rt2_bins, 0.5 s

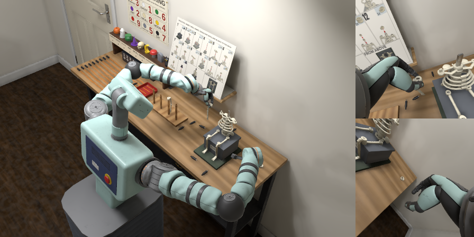R 484 -386 190, -1 1 -100, 99 16 -1, 14, tips 12 21 104, 13 59 105, 5 37 62. L 609 8 245, 8 -40 -91, -97 -24 2, 5, tips 13 -26 105, 13 -50 106, 5 -37 55. Base. Camera -436 -876 1409, 50 54 -68, 74 -67 1

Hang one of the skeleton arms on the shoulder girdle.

0 128 128 128 128 128 128 210 128 128 128 128 128 128 128 128 128 131 94 138 128 128 169 255 128 128 128 128 128 128 128 128 128 128 128 128
